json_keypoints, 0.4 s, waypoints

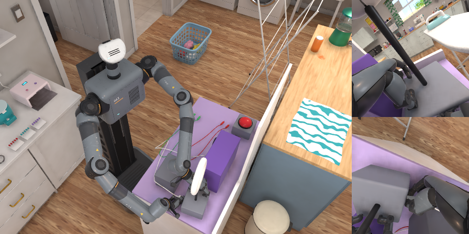R 622 -113 899, 2 97 -24, -14 -24 -96, 0, tips 24 44 121, 25 65 127, 6 44 75, -13 40 67. L 691 -44 929, 25 0 -97, -88 -42 -23, 17, tips 17 -23 106, 26 -68 109, 6 -44 75, -13 -40 67. Base. Camera 1042 -642 2421, -42 47 -78, 74 67 1
{"right": {"points": [619.8, -229.7, 927.6, 623.1, -110.9, 908.5, 620.3, -115.6, 889.3], "thumb": [23.5, 44.1, 120.7], "index": [25.1, 65.2, 126.6], "middle": [5.6, 44.0, 75.1], "ring": [-13.1, 40.4, 66.9]}, "left": {"points": [660.5, -43.8, 1045.6, 674.6, -51.6, 925.3, 707.0, -36.1, 933.7], "thumb": [17.3, -22.5, 105.7], "index": [25.9, -68.1, 109.0], "middle": [5.6, -43.7, 75.1], "ring": [-13.1, -40.1, 66.7]}, "base": [0.0, 0.0, 0.000]}

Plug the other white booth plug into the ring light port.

{"right": {"points": [625.9, -229.2, 926.1, 629.7, -110.3, 907.0, 626.9, -115.0, 887.7], "thumb": [31.8, 57.1, 114.6], "index": [24.0, 49.3, 121.7], "middle": [5.6, 44.1, 75.2], "ring": [-13.2, 40.5, 67.1]}, "left": {"points": [657.7, -45.9, 1030.1, 671.3, -53.1, 909.3, 708.1, -35.9, 919.7], "thumb": [15.6, -15.8, 105.6], "index": [25.8, -68.0, 109.2], "middle": [5.6, -43.7, 75.2], "ring": [-13.1, -40.8, 66.5]}, "base": [0.1, 0.0, 0.000]}
